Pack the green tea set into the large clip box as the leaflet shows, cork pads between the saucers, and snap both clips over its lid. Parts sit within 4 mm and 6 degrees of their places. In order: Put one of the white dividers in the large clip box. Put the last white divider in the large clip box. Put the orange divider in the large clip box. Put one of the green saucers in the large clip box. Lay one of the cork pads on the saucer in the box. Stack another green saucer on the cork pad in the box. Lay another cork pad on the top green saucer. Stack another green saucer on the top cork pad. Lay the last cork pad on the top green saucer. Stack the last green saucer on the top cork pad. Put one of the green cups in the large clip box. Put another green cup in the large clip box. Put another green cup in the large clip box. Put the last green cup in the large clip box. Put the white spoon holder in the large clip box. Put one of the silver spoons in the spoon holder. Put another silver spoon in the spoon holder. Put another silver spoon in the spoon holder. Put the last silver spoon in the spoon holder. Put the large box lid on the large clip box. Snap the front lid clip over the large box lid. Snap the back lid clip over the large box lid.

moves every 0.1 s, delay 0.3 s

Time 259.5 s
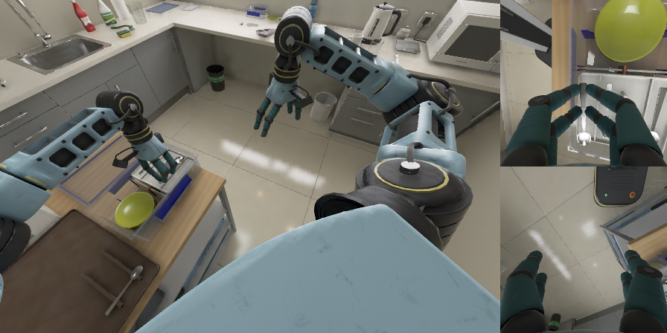C557 R520588349500600500417500444112t519434631i519566631m481566631r481434631e588557323 L433615317513596476409521535005t519510631i519488631m481491630r481509630e408559256

hold
hold
hold
hold
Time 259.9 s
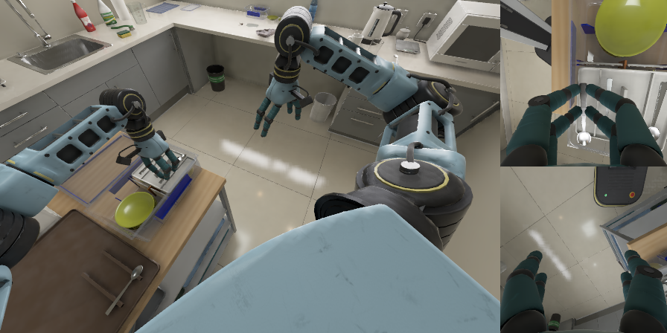C557 R520588349500600500417500444112t519434631i519566631m481566631r481434631e588557323 L434615319513596477409521535005t519510631i519488631m481491630r481509630e409559256

L498500498i500513494m500511495
hold
hold
L500499498
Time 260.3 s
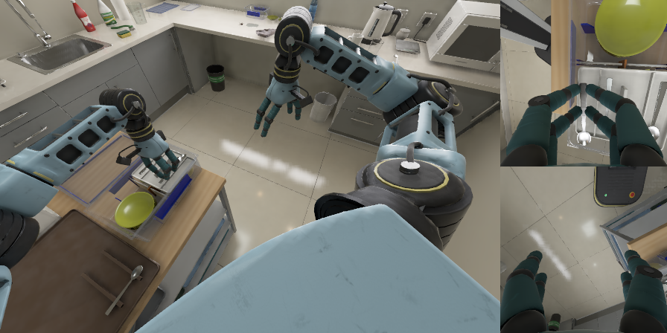C557 R520588349500600500417500444112t519434631i519566631m481566631r481434631e588557323 L433615319513596477409520535005t519510631i519488631m481491630r481509630e409559256

L500499498
hold
hold
L500507498t500492497r500490496
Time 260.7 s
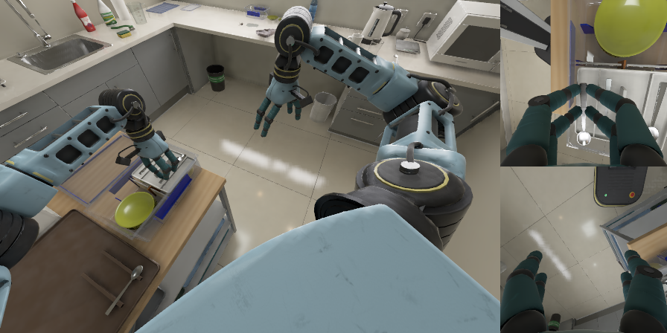C557 R520588349500600500417500444112t519434631i519566631m481566631r481434631e588557323 L433615318513596477409521535005t519510631i519489630m481491630r481509630e409559256

L500515498
L500520498
L500520498
L500518498
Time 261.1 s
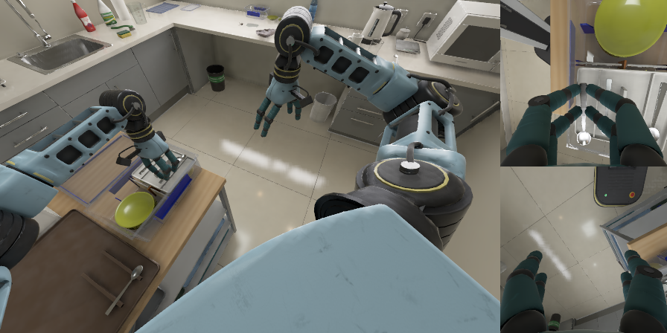C557 R520588349500600500417500444112t519434631i519566631m481566631r481434631e588557323 L433617318513596477409521535005t519510631i519489630m481491630r481510631e409560256

L500514498
hold
L500503499501501500500
hold
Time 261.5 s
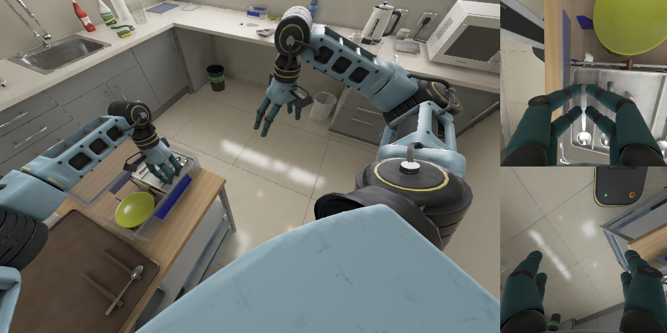C557 R520588349500600500417500444112t519434631i519566631m481566631r481434631e588557323 L433623318513596477409521535005t519510631i519489630m481491630r481510631e410563256

L500500498
L500500498500500500500
hold
Lt500496498i500507497m500505498r500495498
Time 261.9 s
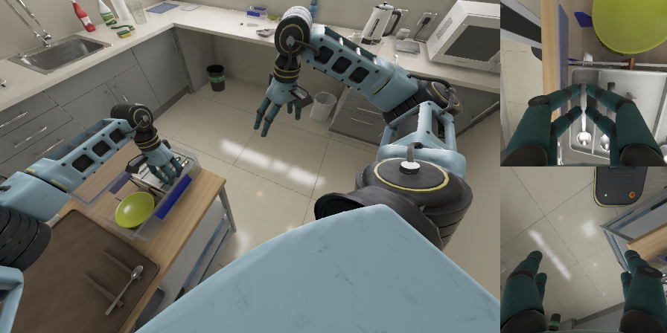C557 R520588349500600500417500444112t519434631i519566631m481566631r481434631e588557323 L433624318513597477409520536005t519510631i519489630m481491630r481510631e410564256

Lt500499500i500499500m500501500r500501500
Lt500502500i500498500m500498500r500502500
Lt500504500i500496500m500496500r500504500
Lr500504500
